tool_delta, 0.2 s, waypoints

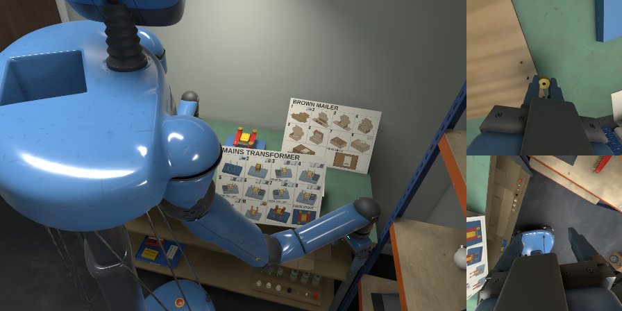R 409 939 608, 0 100 0, 38 0 -93, 94. L -157 990 1254, 1 100 -2, 71 -3 -70, 22. Base. Camera 1936, 3 65 76, 100 -4 0

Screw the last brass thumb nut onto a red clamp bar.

R500500500 L515517495498499462478 B500500500
